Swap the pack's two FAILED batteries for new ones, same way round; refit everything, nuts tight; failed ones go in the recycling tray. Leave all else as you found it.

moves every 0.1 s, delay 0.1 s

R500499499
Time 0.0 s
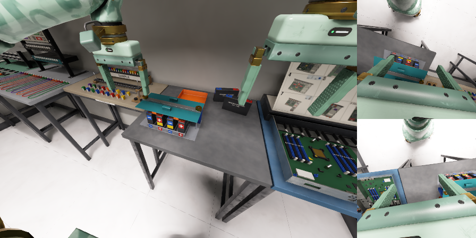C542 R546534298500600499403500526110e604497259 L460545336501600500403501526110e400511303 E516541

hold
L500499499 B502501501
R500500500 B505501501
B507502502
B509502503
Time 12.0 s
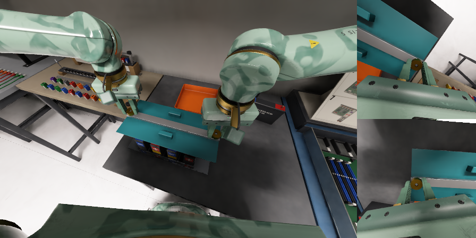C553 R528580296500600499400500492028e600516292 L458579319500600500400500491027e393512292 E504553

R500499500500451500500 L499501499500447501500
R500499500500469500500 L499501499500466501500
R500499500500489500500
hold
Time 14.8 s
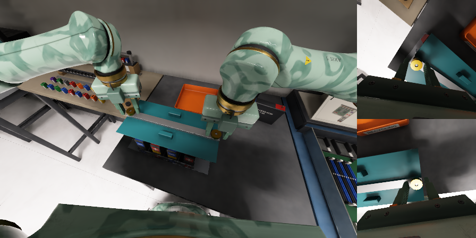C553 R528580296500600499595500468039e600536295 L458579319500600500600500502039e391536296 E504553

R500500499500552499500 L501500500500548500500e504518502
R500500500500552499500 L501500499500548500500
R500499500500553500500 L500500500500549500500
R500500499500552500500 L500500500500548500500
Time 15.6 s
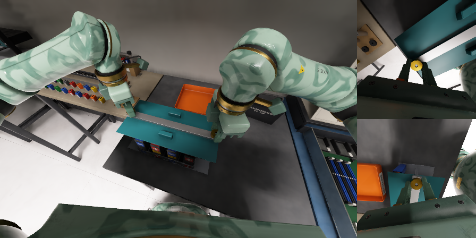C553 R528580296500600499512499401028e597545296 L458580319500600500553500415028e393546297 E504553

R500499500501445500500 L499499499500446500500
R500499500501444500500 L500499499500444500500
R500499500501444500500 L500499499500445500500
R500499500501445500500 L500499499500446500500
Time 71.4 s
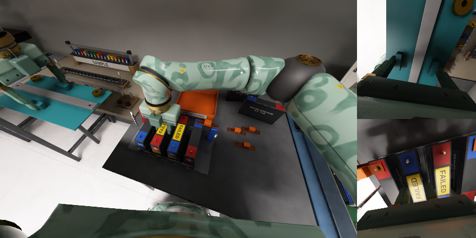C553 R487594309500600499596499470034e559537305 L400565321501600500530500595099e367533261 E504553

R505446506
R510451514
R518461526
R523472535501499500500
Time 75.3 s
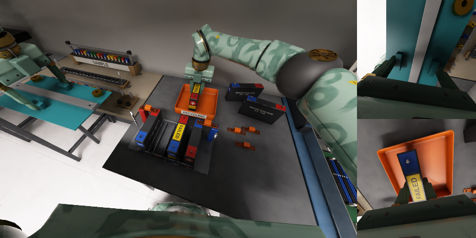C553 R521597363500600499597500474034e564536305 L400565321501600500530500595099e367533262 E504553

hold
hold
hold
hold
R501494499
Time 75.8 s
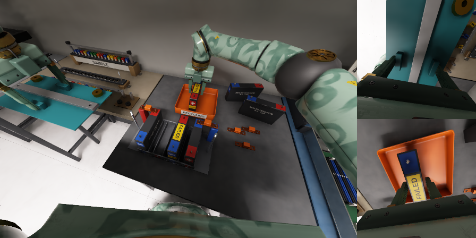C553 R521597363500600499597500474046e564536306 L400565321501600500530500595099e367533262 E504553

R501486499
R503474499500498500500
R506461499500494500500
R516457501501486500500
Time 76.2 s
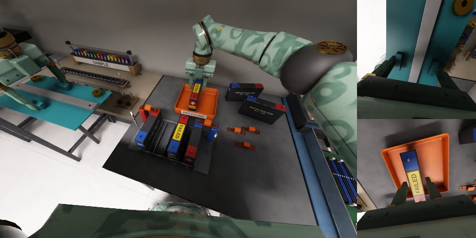C553 R521589363500600499597500476046e564532305 L400565321501600500530500595099e367533262 E504553

R530465502501475500500
R540478503500468500500
R543491504500465500500
R543499505500463500510
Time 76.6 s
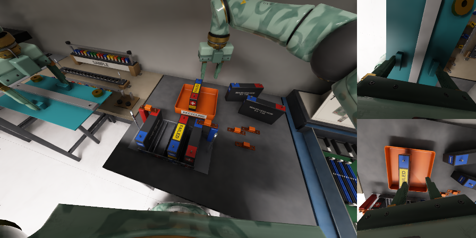C553 R534577365500600500599500514046e572523304 L400565321501600500530500595099e367533262 E504553

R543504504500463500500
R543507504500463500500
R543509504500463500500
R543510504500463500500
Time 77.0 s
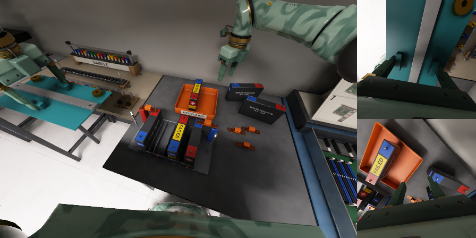C553 R553579367500600500577500564056e582523301 L400565321501600500530500595099e367533262 E504553

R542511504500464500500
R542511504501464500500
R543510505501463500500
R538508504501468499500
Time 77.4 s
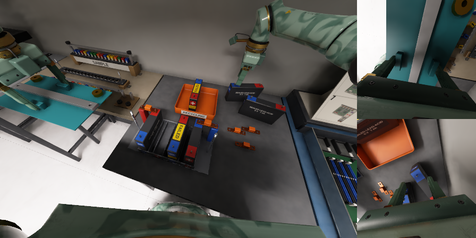C553 R571584370499600500533500594056e589525299 L400565321501600500530500595099e367533262 E504553

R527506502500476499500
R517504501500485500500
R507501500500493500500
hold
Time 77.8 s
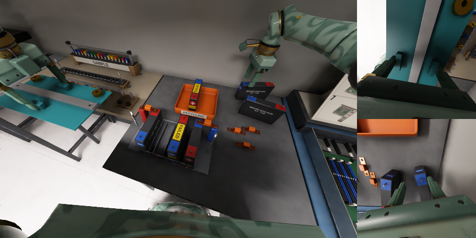C553 R581587371499600500503500600056e591528299 L400565321501600500530500595099e367533262 E504553

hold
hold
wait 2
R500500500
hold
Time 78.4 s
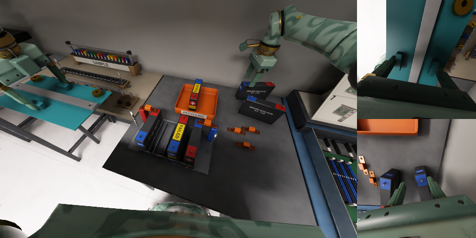C553 R581587371500600500502500600056e591528299 L400565321501600500530500595099e367533262 E504553

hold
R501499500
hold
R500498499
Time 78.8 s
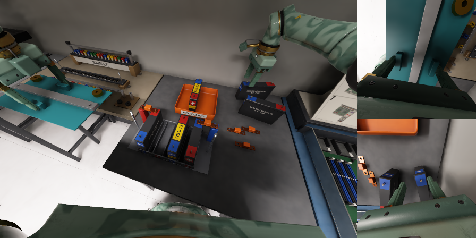C553 R582587371500600500502500600056e590528299 L400565321501600500530500595099e367533262 E504553

R499493498
R499489495
R495489486
R491492477
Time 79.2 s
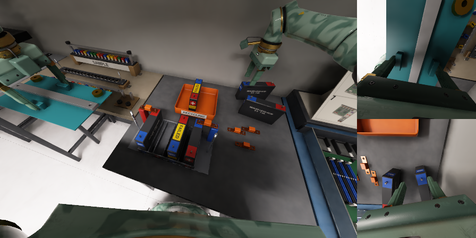C553 R581584370500600500502500600056e591526299 L400565321501600500530500595099e367533262 E504553

R491496477
R494499483
R497500491500500500500
R499500496
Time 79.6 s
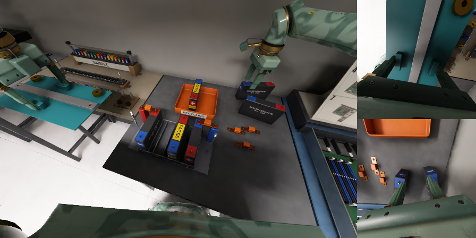C553 R578583362500600500502500600056e600523293 L400565321501600500530500595099e367533262 E504553

hold
hold
B500500501
B500497511
B500493529
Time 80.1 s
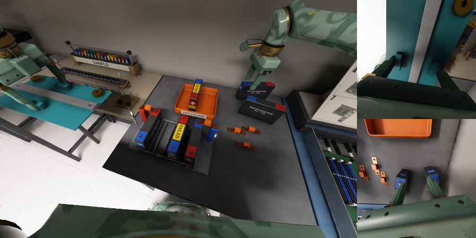C553 R578583362500600500502500600056e601523293 L400565321501600500530500595099e367533262 E504553

B500489545
B500487550
B500488545
B500492530
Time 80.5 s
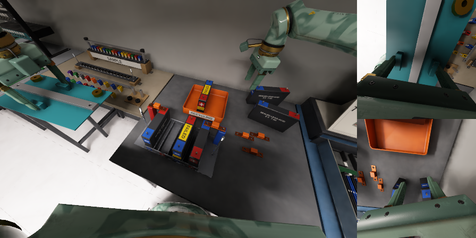C553 R578583362500600500502500600056e601523293 L400565321501600500530500595099e367533262 E504553

hold
hold
hold
hold
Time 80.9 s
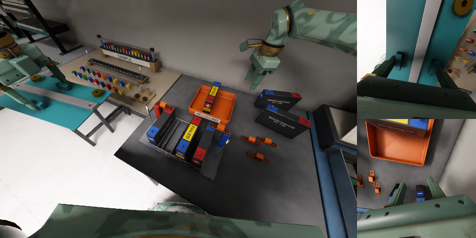C553 R578583362500600500502500600056e601523293 L400565321501600500530500595099e367533262 E504553

hold
R508500498500501500500
R518501497500502500500
R531502495500504500500
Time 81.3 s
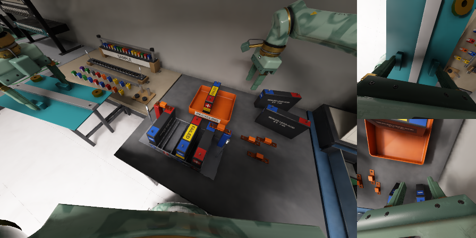C553 R580583361500600500503500600056e602523292 L400565321501600500530500595099e367533262 E504553

R542503493500505500500
R548504492500506500500
R550504493500506500500
R549504493500506500500
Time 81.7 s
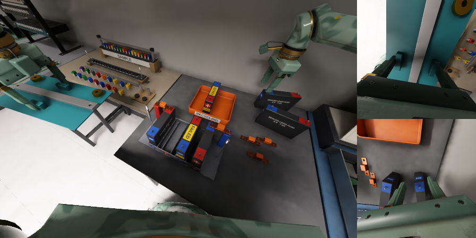C553 R598585359500600500511500599056e609524288 L400565321501600500530500595099e367533262 E504553

R546504493500506500500
R535503494500505500500
R523502496
R511500498500501499500
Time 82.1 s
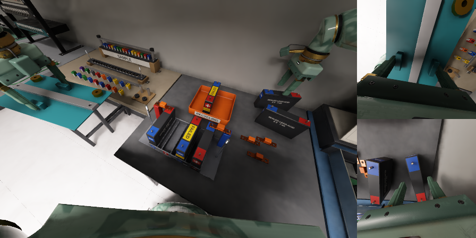C553 R615586357499600500518500598056e613526284 L400565321501600500530500595099e367533262 E504553

R503499499
hold
hold
R500505499
R501512499
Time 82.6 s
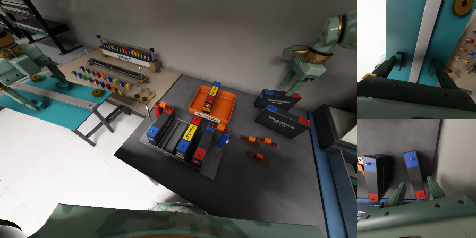C553 R616587357500600500519500598056e614526284 L400565321501600500530500595099e367533262 E504553

R501518499
R501520499
R500519499
R500515499
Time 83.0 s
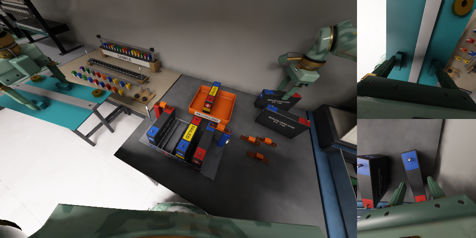C553 R617593356500600500519500598056e614530284 L400565321501600500530500595099e367533262 E504553

R500507499
R500502499
hold
R500499499500500500460
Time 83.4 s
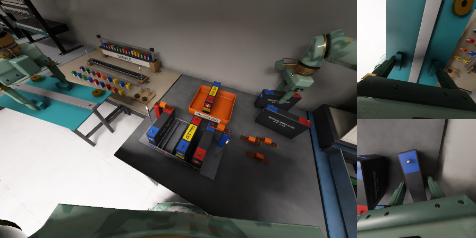C553 R617598356500600500519500598056e614532284 L400565321501600500530500595099e367533262 E504553

R500499500500500500460
R501499500500500500460
R500499499500500500490
R500498499500500500490
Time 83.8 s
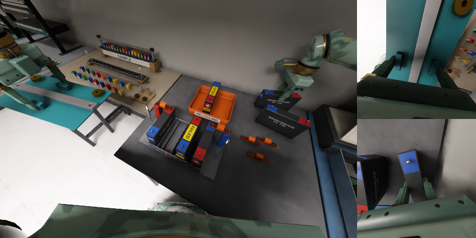C553 R617598356500600499519501598033e614532285 L400565321501600500530500595099e367533262 E504553

R500490499500501500490
R498479498
R491461496501504500500
R483445493501507500500
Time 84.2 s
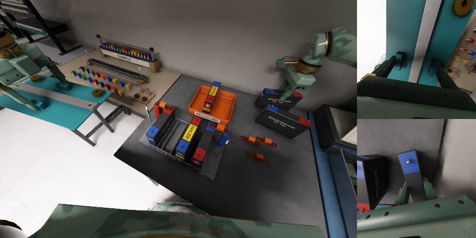C553 R616595356500600499520501598034e614530284 L400565321500600500530500595099e367533261 E504553

R472445489501511500500
R464452486501515500500
R458464484500518501500
R456470483500519501500
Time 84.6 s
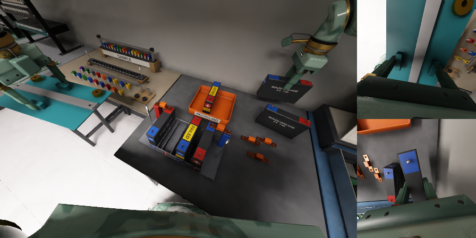C553 R606576352501600500535500594034e616520280 L400565321500600500530500595099e367533262 E504553

R455476482500519501500
R455481482500519500500
R454485482500519500500
R454487483501519500500
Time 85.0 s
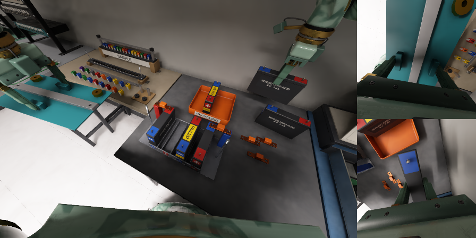C553 R587567345500600499561500580034e616515278 L400565321500600500530500595099e367533262 E504553

R455489483500519501500
R455491482500519501500
R455493481500519500500
R456494482500519500500
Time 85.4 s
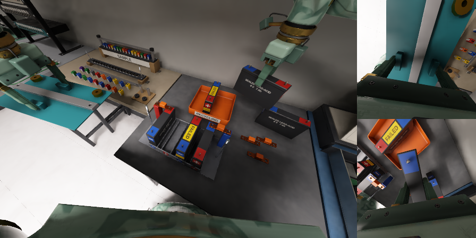C553 R568564338500600500581500559034e613514281 L400565321500600500530500595099e367533262 E504553

R455495482500519500500
R455496482500519500500
R455496482500519500500
R455496482500519500500
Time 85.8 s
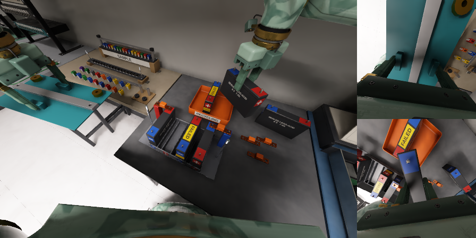C553 R550564331500600500594500533034e607514286 L400565321500600500530500595099e367533262 E504553

R455496482500519500500
R455496482500519500500
R456496483500519501500
R456496482500519501500
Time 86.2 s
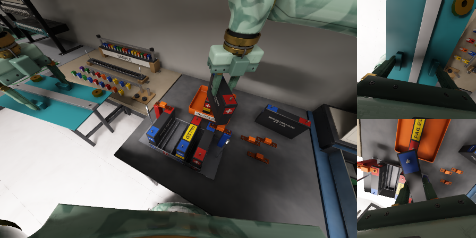C553 R531564324501600500600499505034e596515293 L400565321500600500530500595099e367533262 E504553

R456497482500519500500
R456499482500519500500
R456505483500519500500
R458514483500518500500
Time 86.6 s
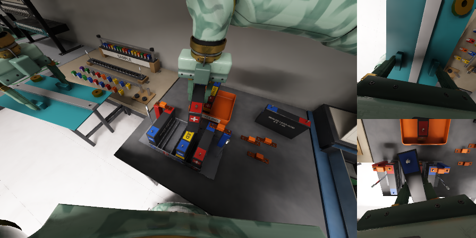C553 R512565317500600500597500476034e582516300 L400565321500600500530500595099e367533262 E504553

R467529486500514500500
R478538491500509501500
R490534495
R497524498
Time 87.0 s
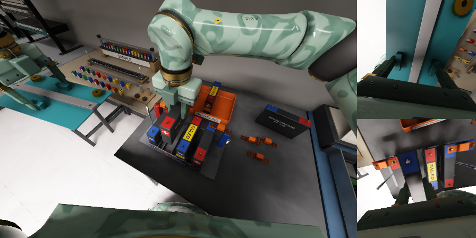C553 R498577311500600500590500456034e570525304 L400565321501600500530500595099e367533262 E504553

R500510499500500500500
hold
hold
hold
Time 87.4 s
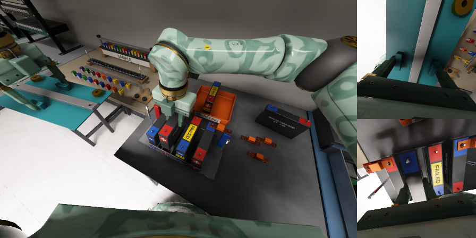C553 R497585311500600500589500455034e569530305 L400565321501600500530500595099e367533262 E504553

R501501499
R501507499
R501509498
R501509498
R500512499
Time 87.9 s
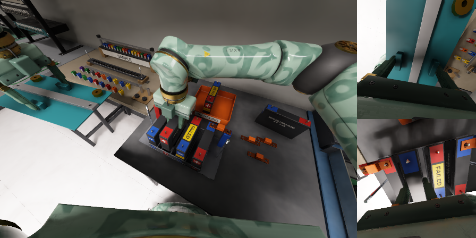C553 R497588311500600500589500455034e569532305 L400565321501600500530500595099e367533262 E504553

R500514499
R500512498
R500507498
R501502499
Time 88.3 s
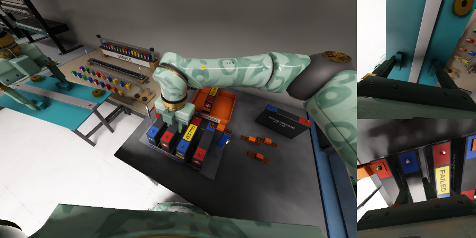C553 R497595311500600500589500455034e569537305 L400565321501600500530500595099e367533262 E504553

hold
R501497499
hold
R501501499499500500512
hold
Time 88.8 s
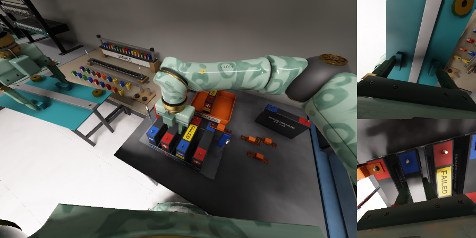C553 R497597311500600500589500455034e569538305 L400565321501600500530500595099e367533262 E504553

R501500499
R500499500500500500500
hold
hold
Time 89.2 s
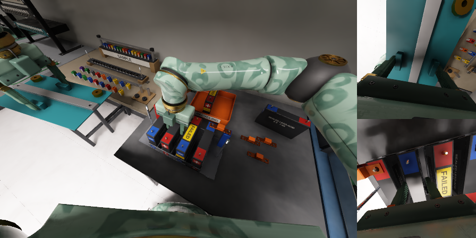C553 R497597311500600500589500455046e569538305 L400565321501600500530500595099e367533262 E504553

R501499499
R501493499
R501485498
R503473497
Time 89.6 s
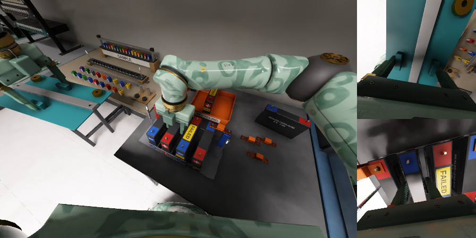C553 R497595311500600500589500455046e569537305 L400565321501600500530500595099e367533262 E504553

R509467495
R521476489
R530492484
R528501485500500500500
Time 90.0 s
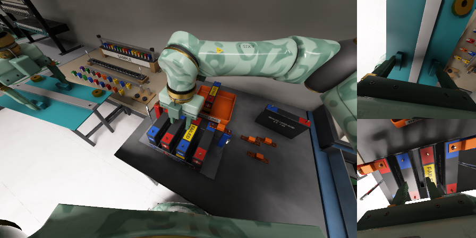C553 R503585308500600500589500455046e574530304 L400565321501600500530500595099e367533262 E504553

R519503490
R509502494
hold
hold
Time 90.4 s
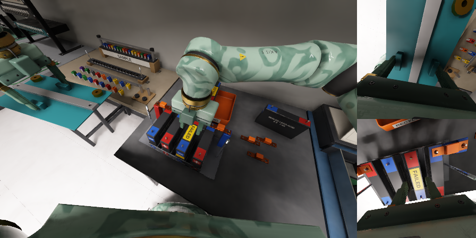C553 R510586305500600500589500455046e583531302 L400565321501600500530500595099e367533262 E504553

hold
R501505499
R501511499
R500517499
R500520500
